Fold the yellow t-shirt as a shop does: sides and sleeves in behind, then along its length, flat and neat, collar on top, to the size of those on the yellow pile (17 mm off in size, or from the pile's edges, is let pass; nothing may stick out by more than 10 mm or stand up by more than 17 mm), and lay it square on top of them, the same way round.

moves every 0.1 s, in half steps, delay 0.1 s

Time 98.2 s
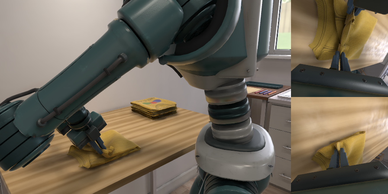C513 R442586446543586526565450558006e480506458 L462588422531586539565450558006e451532326

hold
hold
R500500502500500500540 L500500500502500500540
R500498502 L500498500
hold
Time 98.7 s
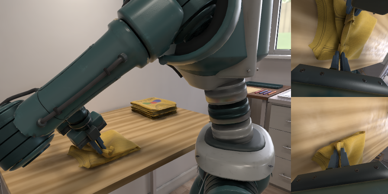C513 R442586446543586527565450557018e480506458 L462588422531586540565450557016e451532326

R500498500 L500498500
R500498500 L500498500
R500496500 L500496500
R498496498498500502500 L498496498498500500500
R497498496496500503500 L497498496496500503500
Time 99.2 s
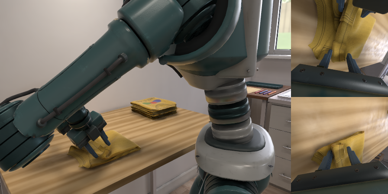C513 R442586446543586527565450557046e480505458 L462587422531586540565450557046e450531326

R493498493495500505500 L493498495495500505500
R490498490493500507500 L490498492495500507500
R485498486491500508500 L485498486494500509500
R483498485492500510500 L483498483492500510500
R481496483492500510500 L481496483490500510500
